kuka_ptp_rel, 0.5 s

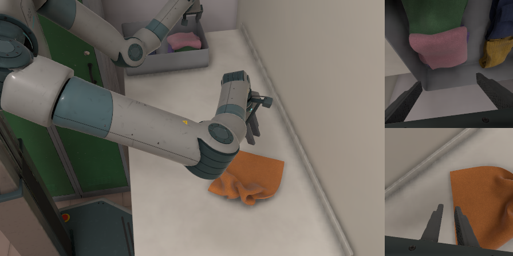R joints 63 25 -90 84 48 -72 -61, 691 -126 93, 31 -4 -95, -75 -62 -21, 26. L joints 37 -6 38 81 -52 -79 -138, 646 566 150, 9 61 -79, -99 15 0, 125. Torso joints 936. Base. Camera 258 -855 1029, 20 65 -73, 95 -30 -1

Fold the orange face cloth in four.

R: PTP_REL {A1 1.92, A2 -4.39, A3 -1.11, A4 -20.54, A5 10.78, A6 3.22, A7 -28.73}
R: GRIP(30.0)
L: PTP_REL {A1 -0.02, A2 -0.02, A3 0.01, A4 0.09, A5 0.02, A6 -0.02, A7 -0.04}
